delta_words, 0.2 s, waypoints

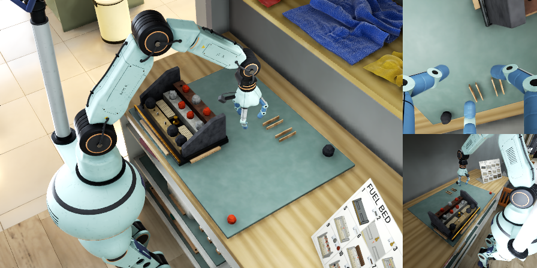R 109 1260 1289, 5 100 4, 33 -5 94, 65, tips 0 -41 147, 35 20 147, -35 20 146. Base. Camera 1436, -3 72 69, 100 5 0

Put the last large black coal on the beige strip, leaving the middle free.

R right 51 down 11 near 8 cw 1 tipright 5 open 1i500500500m500500500 B500500500
